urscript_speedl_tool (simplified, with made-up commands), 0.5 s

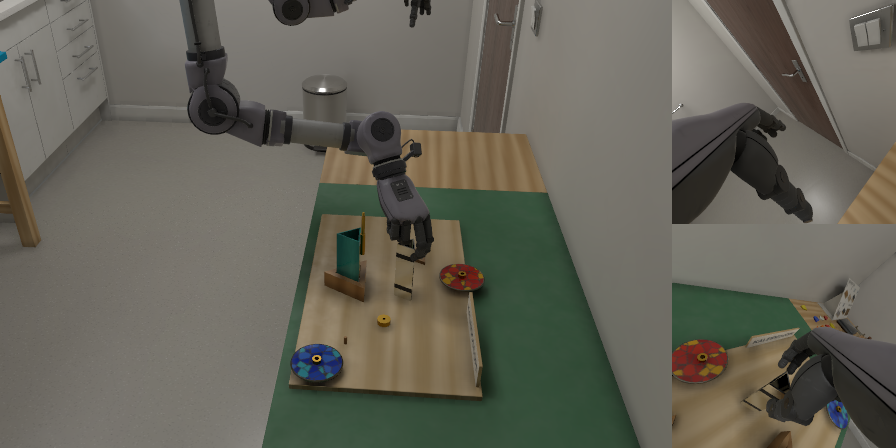R 144 726 1065, 0 100 0, 46 0 -89, 46, tips 15 17 124, 23 78 125, 5 77 125, -11 40 66, -27 38 60. L 237 526 1923, 7 100 3, -40 5 -91, 96, tips 15 12 123, 26 -105 124, 5 -106 125, -16 -106 122, -40 -102 103. Base. Camera 862, 0 54 84, 100 0 0

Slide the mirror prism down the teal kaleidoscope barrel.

right: speedl(in_tool([-0.001, -0.001, 0.001, 0.00, 0.00, 0.00]), a=5)
right: rq_move(159)
right: set_thumb([0.000, 0.010, 0.000])
right: set_index([0.000, -0.008, 0.000])
right: set_middle([0.000, -0.013, 0.000])
right: set_ring([0.000, 0.000, 0.000])
right: set_little([0.000, 0.000, 0.000])
left: speedl(in_tool([0.000, 0.000, 0.000, 0.00, 0.00, 0.00]), a=5)
left: rq_move(0)
left: set_thumb([0.000, 0.000, 0.000])
left: set_index([0.000, 0.000, 0.000])
left: set_middle([0.000, 0.000, 0.000])
left: set_ring([0.000, 0.000, 0.000])
left: set_little([0.000, 0.000, 0.000])
set_base([0.000, 0.000, 0.000])
